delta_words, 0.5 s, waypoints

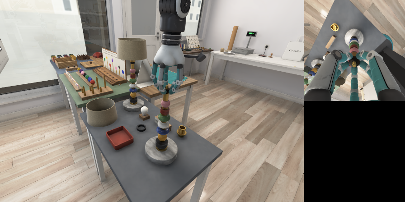R 62 203 477, 0 100 -1, -93 0 -38, 27, tips 0 -21 147, 21 -7 147, 13 17 147, -12 17 147, -22 -7 146. Base. Camera 528, 2 48 88, 100 -4 0

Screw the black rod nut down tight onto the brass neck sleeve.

R right 0 cw 57 close 18t500509496i488504495m492489494r507490495l510504496 B500500500
